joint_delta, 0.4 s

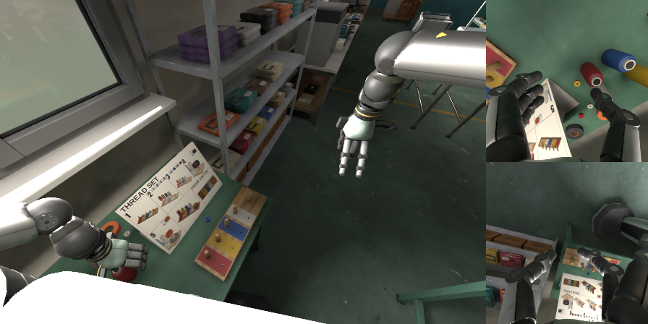R joints 119 32 -123 85 -74 25 -40, 606 -247 1222, 3 0 -100, -100 0 -3, 34, tips 0 -27 145, 23 103 129, 0 25 147, -23 102 130. L joints 86 103 -122 139 -64 -26 50, 206 407 996, 0 0 -100, -36 93 0, 76, tips 0 48 145, 23 -46 147, 0 -46 147, -23 -46 147. Torso joints 924. Base. Camera 131 15 1649, 66 11 -75, 16 -99 0

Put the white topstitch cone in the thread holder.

R499498499497500501499501t500500500i500500500m500500500r500501499 L515578503401520557463501t500501500i500500500m500500500r500500500 B500500500
